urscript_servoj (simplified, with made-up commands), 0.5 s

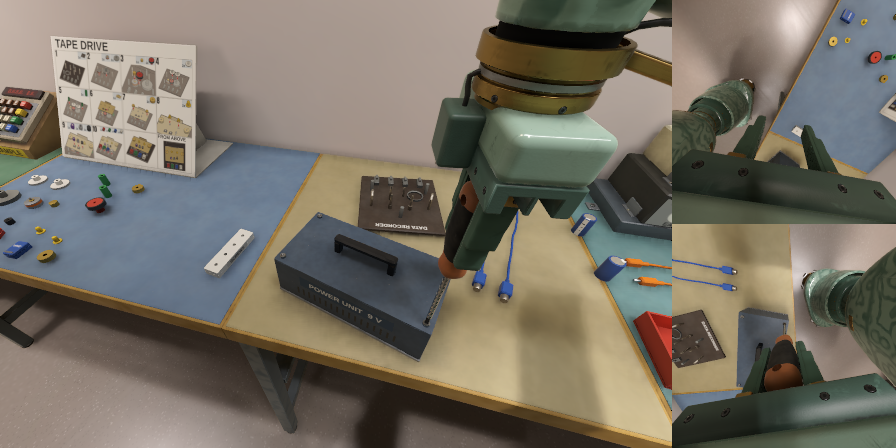R joints 120 32 -69 119 -115 138 138, 379 -113 1075, -1 0 -100, -99 11 1, 33. L joints 146 64 -99 101 -129 152 -113, 439 361 1124, 0 0 -100, 100 0 0, 50. Torso joints 218. Base. Head 0 43. Camera 203 0 1256, 73 0 -68, 0 -100 0
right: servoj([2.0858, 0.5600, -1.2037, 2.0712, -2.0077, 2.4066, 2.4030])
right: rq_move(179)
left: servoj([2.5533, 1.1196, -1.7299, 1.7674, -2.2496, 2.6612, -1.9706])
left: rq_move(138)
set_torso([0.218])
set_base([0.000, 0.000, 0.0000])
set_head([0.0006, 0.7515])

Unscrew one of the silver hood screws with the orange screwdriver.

right: servoj([2.1410, 0.5784, -1.2793, 2.0752, -1.9223, 2.3036, 1.7541])
right: rq_move(254)
left: servoj([2.5533, 1.1186, -1.7302, 1.7661, -2.2497, 2.6613, -1.9711])
set_base([0.000, 0.000, 0.0003])
